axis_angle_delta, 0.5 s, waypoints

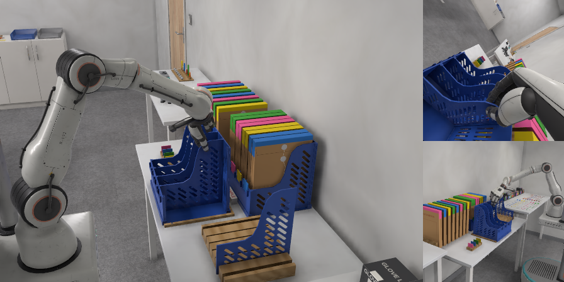R 619 364 276, 35 9 -93, -5 100 8, 0, tips 22 56 176, 33 77 177, 9 76 178, -15 61 79, -31 59 72. Base. Camera 229 -1006 958, 26 87 -42, 96 -29 0

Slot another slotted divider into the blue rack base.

position: 0.0 0.0 0.0; rotation: 0.76 -0.60 -0.27 0.2; gripper: 1.1; thumb: 0.0 -0.5 0.0; index: 0.0 0.6 0.0; middle: 0.0 0.8 0.0; ring: 0.1 -0.1 0.2; little: 0.0 -0.1 0.2
base: 0.0 0.0 0.0
